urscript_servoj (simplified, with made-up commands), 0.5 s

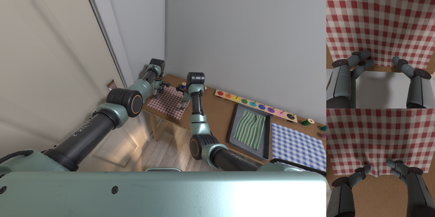R joints 27 -12 86 -7 -110 29, 557 -142 17, 6 8 -100, 89 -45 2, 40, tips 0 -31 144, 12 19 145, -12 32 146. L joints 64 -19 20 -9 -84 -8, 654 32 16, 2 1 -100, -89 45 -1, 46, tips 0 36 145, 12 -32 146, -12 -22 145. Torso joints 647. Base. Head 0 56. Camera 123 0 616, 56 0 -83, 0 -100 0
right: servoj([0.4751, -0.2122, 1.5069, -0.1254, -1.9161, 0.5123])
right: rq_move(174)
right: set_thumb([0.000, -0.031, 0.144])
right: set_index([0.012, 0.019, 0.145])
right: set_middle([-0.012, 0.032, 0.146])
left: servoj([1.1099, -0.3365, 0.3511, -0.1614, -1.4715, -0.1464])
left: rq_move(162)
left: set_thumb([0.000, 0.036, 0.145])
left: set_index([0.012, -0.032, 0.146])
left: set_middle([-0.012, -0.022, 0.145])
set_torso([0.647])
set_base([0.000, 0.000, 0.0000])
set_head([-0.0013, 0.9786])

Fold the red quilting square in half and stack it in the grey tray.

right: servoj([0.4692, -0.2106, 1.5005, -0.1227, -1.9062, 0.5138])
right: rq_move(255)
right: set_thumb([0.000, -0.003, 0.137])
right: set_index([0.012, -0.003, 0.140])
right: set_middle([-0.012, 0.003, 0.140])
left: servoj([1.1325, -0.3337, 0.2893, -0.1538, -1.4383, -0.1410])
left: rq_move(255)
left: set_thumb([0.000, 0.004, 0.138])
left: set_index([0.012, -0.003, 0.140])
left: set_middle([-0.012, 0.002, 0.140])
set_base([0.000, 0.000, 0.0001])
